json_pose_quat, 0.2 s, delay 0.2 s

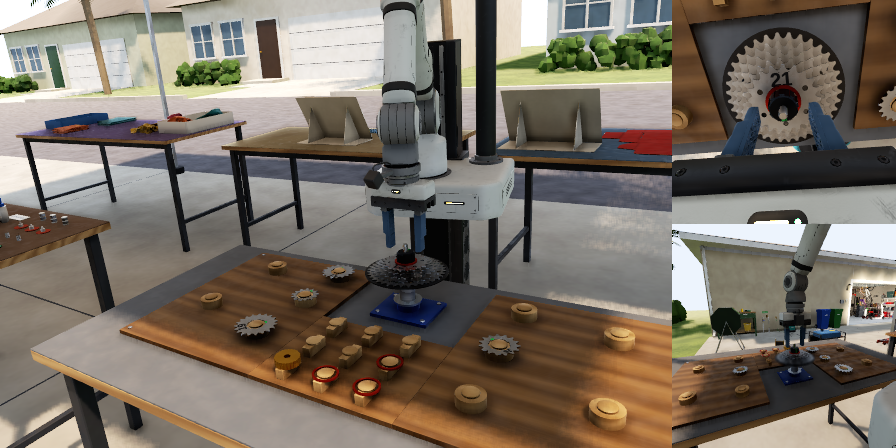R 500 89 135, 1 0 -100, -20 -98 0, 51. Base. Camera 1446 383 514, -86 -40 -32, -39 92 -9
{"arm": {"position": [0.500, 0.089, 0.135], "rotation": [0.002, -0.995, 0.100, -0.003], "gripper": 0.051}, "base": [0.000, 0.000, 0.000]}

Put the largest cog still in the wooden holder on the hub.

{"arm": {"position": [0.547, 0.022, 0.136], "rotation": [0.002, -0.983, 0.183, -0.004], "gripper": 0.096}}
